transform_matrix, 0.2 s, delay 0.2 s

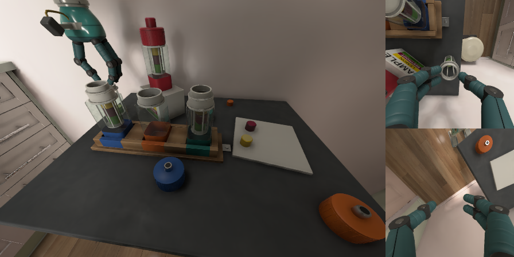R 415 -373 230, 2 3 -100, 35 94 4, 51, tips 0 -35 145, 12 34 147, -12 34 146. L 452 394 120, -1 0 -100, -19 98 0, 31, tips 0 25 146, 12 -24 147, -12 -24 146. Base. Head 20 40. Camera 188 29 245, 72 26 -64, 34 -94 0
right matrix: -0.937 0.348 0.021 0.415 0.348 0.937 0.032 -0.373 -0.009 0.037 -0.999 0.230; gripper: 0.051; thumb: 0.000 -0.035 0.145; index: 0.012 0.034 0.147; middle: -0.012 0.034 0.146
left matrix: -0.983 -0.186 -0.007 0.452 -0.186 0.983 0.001 0.394 0.006 0.002 -1.000 0.120; gripper: 0.031; thumb: 0.000 0.025 0.146; index: 0.012 -0.024 0.147; middle: -0.012 -0.024 0.146
base: 0.000 0.000 0.000
head: 0.350 0.699

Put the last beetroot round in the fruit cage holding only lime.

right gripper: 0.052; middle: -0.012 0.034 0.147
left matrix: -0.983 -0.186 -0.007 0.448 -0.186 0.983 0.001 0.385 0.007 0.002 -1.000 0.140; gripper: 0.032; thumb: 0.000 0.024 0.146; index: 0.012 -0.023 0.147
